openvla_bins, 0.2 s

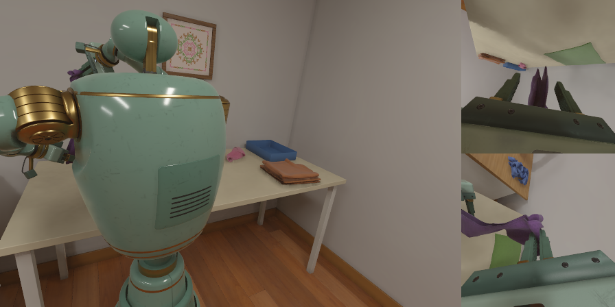R -525 -286 834, -86 26 44, -34 -93 -12, 7. L -572 17 875, 37 24 90, -87 -26 42, 70. Base. Camera 564, 11 -94 -31

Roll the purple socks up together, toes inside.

128 128 128 128 128 128 10 130 131 134 128 128 128 163 128 128 128
